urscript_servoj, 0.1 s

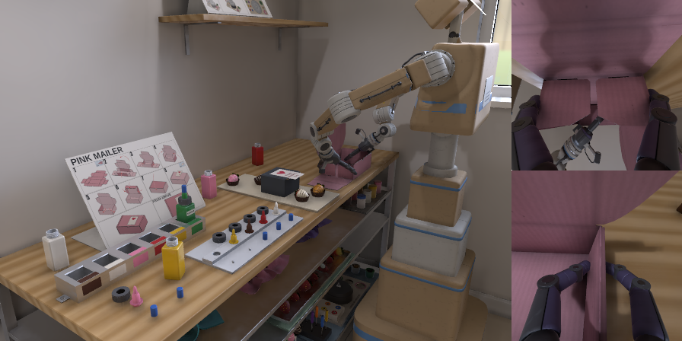R joints 70 4 -124 91 -48 -69 -100, 439 -97 32, 74 1 -67, 2 -100 0, 12, tips 0 -16 145, 0 13 144. L joints 64 35 -101 76 -30 20 -49, 402 117 33, 1 -71 -70, 100 1 0, 126, tips 0 78 143, 0 -87 138. Torso joints 572. Base. Camera -286 1677 578, 56 -77 -31, -81 -58 -1
servoj([1.2286, 0.0618, -2.1607, 1.5938, -0.8343, -1.2023, -1.7395]) # right
rq_move(230) # right
set_thumb([0.000, -0.016, 0.145]) # right
set_index([0.000, 0.013, 0.144]) # right
servoj([1.1108, 0.6045, -1.7592, 1.3214, -0.5237, 0.3531, -0.8547]) # left
rq_move(0) # left
set_thumb([0.000, 0.078, 0.143]) # left
set_index([0.000, -0.087, 0.138]) # left
set_torso([0.572])
set_base([0.000, 0.000, 0.0000])

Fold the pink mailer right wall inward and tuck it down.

servoj([1.2243, 0.0360, -2.2256, 1.5633, -0.7637, -1.2070, -1.7422]) # right
rq_move(255) # right
set_thumb([0.000, -0.003, 0.140]) # right
set_index([0.000, -0.003, 0.138]) # right
servoj([1.1125, 0.6032, -1.7610, 1.3186, -0.5253, 0.3575, -0.8587]) # left
set_thumb([0.000, 0.066, 0.148]) # left
set_index([0.000, -0.066, 0.147]) # left
